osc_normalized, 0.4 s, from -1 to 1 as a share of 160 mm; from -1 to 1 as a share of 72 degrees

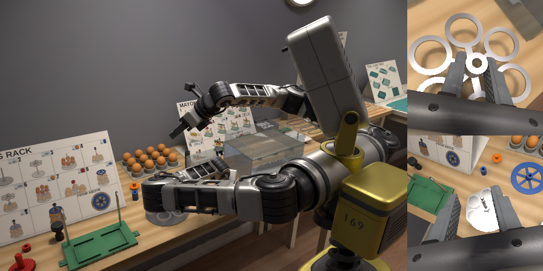R 480 214 1216, 62 36 -69, 51 -86 0, 40. L 482 2 948, 47 -54 -70, -76 -65 0, 23. Base. Camera -317 683 1617, 74 -53 -41, -58 -81 0

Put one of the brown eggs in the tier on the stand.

[0.000, 0.000, 0.000, 0.000, 0.000, 0.000, 0.28, -0.456, 0.224, 0.105, -0.001, -0.004, -0.217, 1.00, 0.000, 0.000, 0.000]
